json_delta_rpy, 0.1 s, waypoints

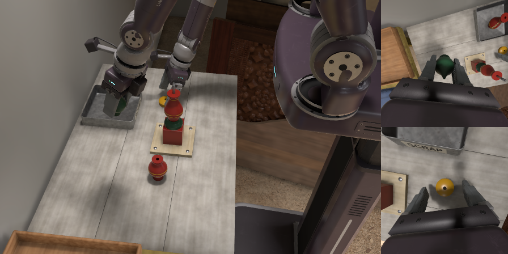R 463 -200 44, 31 12 -94, 41 -91 2, 83. L 505 157 289, 32 -3 -95, -34 -94 -9, 40. Base. Camera 240 806 889, 9 -71 -70, -99 -17 4

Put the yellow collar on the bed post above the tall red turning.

{"right": {"position": {"x": 1.8, "y": 1.0, "z": -22.0}, "rotation": {"roll": -0.3, "pitch": -0.1, "yaw": -0.3}}, "left": {"position": {"x": 0.6, "y": 0.4, "z": -0.3}, "rotation": {"roll": 0.0, "pitch": 0.3, "yaw": -0.4}, "grip": 0.32}, "base": {"forward": 0.1, "left": -0.1, "turn_left": -0.1}}
